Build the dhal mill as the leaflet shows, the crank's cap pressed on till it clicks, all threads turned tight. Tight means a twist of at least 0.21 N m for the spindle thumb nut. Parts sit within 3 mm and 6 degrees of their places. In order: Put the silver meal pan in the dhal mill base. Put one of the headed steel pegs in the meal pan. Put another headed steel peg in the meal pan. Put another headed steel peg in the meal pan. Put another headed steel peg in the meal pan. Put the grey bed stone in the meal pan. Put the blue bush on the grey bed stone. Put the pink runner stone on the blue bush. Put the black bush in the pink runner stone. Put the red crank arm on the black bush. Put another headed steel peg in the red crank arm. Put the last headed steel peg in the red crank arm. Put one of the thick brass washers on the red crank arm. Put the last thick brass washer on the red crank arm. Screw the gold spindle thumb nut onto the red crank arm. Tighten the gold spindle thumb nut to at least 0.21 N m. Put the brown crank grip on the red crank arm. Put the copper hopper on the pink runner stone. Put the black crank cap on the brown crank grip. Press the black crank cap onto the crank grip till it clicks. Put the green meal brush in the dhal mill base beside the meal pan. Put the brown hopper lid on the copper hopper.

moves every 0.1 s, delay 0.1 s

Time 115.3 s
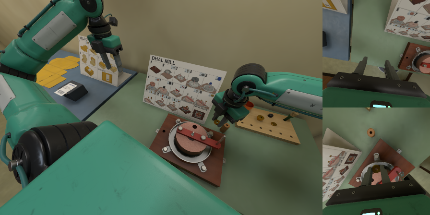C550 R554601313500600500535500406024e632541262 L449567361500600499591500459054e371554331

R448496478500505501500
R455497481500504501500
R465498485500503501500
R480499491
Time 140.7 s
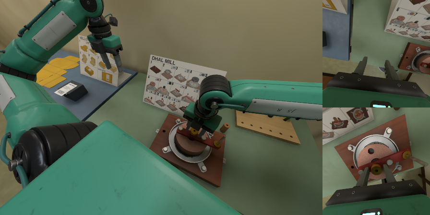C550 R533604305498600501585502448044e621539273 L449567361500600499591500459054e371553331

R500499498501445500500
R501499498501445499500
R501500499501444499500
R500500499500444500500e499507502
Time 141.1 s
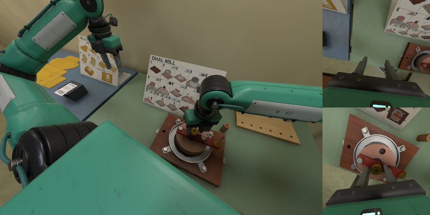C550 R533604304499600501597501523044e622543274 L449567361500600499591500459054e371554331

R500499499500445500500
R500499499500449500500
R500499498501467500500
R500500498501487500500
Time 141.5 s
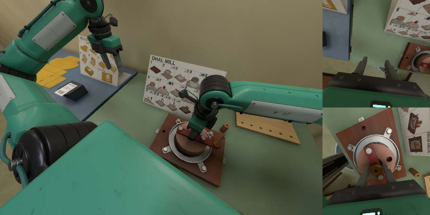C550 R533604305498600500552501585044e622546274 L449567361500600499591500459054e371554331

hold
R500499499
R500499499500501500460
R500499499500501500460
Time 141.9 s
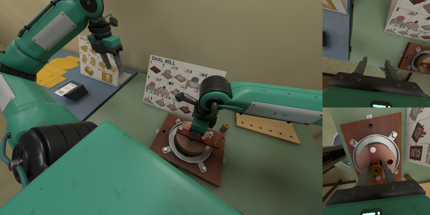C550 R533604304498600501542500591044e622546274 L449567361500600499591500459054e371554331

R501499499500500500460
R501499499500500500490
R501499499500504500490
R501499499500522500490
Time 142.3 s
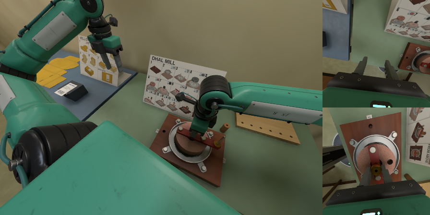C550 R533604305498600501543500591031e622546274 L449567361500600499591500459054e371554331

R500499499500542500500e498491500
R500499499500553500500
R500499499499555500500
R500499498499555500500
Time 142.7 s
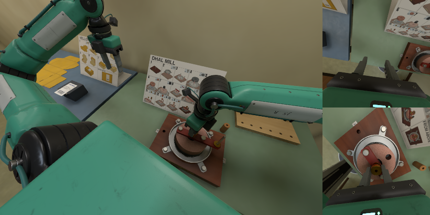C550 R533604305499600501580500559031e621544274 L449567361500600499591500459054e371553331

R500499498500555501500
R500499498500555501500e500491498
R500499498500555501500
R500499498500555501500
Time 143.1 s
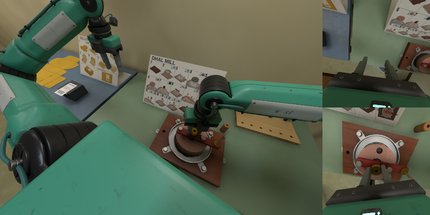C550 R533604305499600501597501475031e621539273 L449567361500600499591500459054e371554331

R500499499500556501500e498491499
R500499499500556501500
R500499499500555501500
R500499499500555501500e498490498
